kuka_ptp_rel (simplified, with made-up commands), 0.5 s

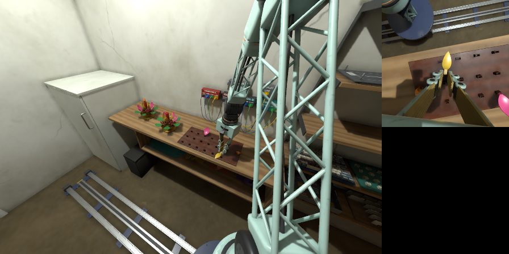R joints 24 31 129 3 19 -140, 561 -230 33, 2 1 -100, 92 39 2, 16. Torso joints 18. Base. Head -20 37. Camera 62 181 682, 75 -27 -60, -34 -94 0

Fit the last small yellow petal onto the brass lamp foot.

PTP_REL {A1 0.00, A2 0.14, A3 -0.02, A4 -0.07, A5 -0.03, A6 0.09}
GRIP(7.8)
